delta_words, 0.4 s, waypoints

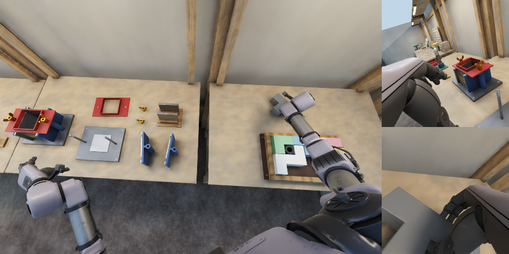R 566 820 436, 0 100 0, 80 0 60, 44, tips 15 15 125, 23 74 126, 5 74 126, -11 40 65, -27 38 58. L -548 644 90, -21 89 40, 92 32 -22, 96, tips 15 12 123, 26 -105 124, 5 -106 125, -16 -106 122, -40 -102 103. Base. Camera 877, 0 93 36, 100 0 0

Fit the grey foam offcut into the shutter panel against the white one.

R up 45 close 16t501512498i499492499m500492498r500500496l500500496 L right 0 B500500500
